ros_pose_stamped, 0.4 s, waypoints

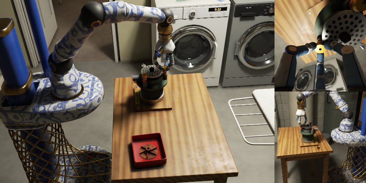R 541 29 992, 1 0 -100, -58 82 0, 20, tips 0 -18 146, 16 9 145, -15 9 146. Base. Camera 410 -1197 1784, -1 80 -61, 100 -3 -4
pose: {position: {x: 0.5413, y: 0.0286, z: 0.9923}, orientation: {x: -0.303, y: 0.953, z: -0.001, w: 0.003}}
gripper: {position: 0.0199}
thumb: {thumb_x: 0.0000, thumb_y: -0.0178, thumb_z: 0.1457}
index: {index_x: 0.0160, index_y: 0.0093, index_z: 0.1454}
middle: {middle_x: -0.0147, middle_y: 0.0094, middle_z: 0.1459}
base: {forward: 0.0000, left: 0.0000, turn_left: 0.000}

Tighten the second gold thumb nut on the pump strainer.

pose: {position: {x: 0.5412, y: 0.0291, z: 0.9919}, orientation: {x: 0.130, y: 0.991, z: 0.001, w: 0.002}}
gripper: {position: 0.0049}
thumb: {thumb_x: 0.0000, thumb_y: -0.0046, thumb_z: 0.1394}
index: {index_x: -0.0005, index_y: 0.0006, index_z: 0.1362}
middle: {middle_x: 0.0017, middle_y: -0.0019, middle_z: 0.1364}
base: {forward: -0.0001, left: 0.0000, turn_left: 0.000}
